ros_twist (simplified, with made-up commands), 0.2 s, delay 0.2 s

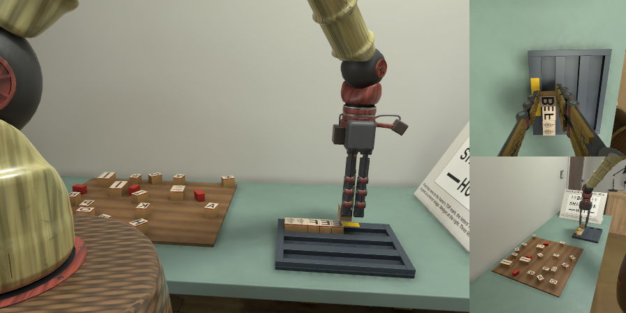R 382 -553 79, 0 2 -100, -97 24 0, 33. Base. Camera -392 -195 386, 96 -14 -25, -14 -99 0

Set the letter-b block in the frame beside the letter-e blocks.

twist: {linear: {x: 0.000, y: -0.002, z: -0.001}, angular: {x: 0.00, y: 0.00, z: 0.00}}
gripper: {position: 0.024}
cmd_vel: {linear: {x: 0.000, y: 0.000}, angular: {z: 0.00}}
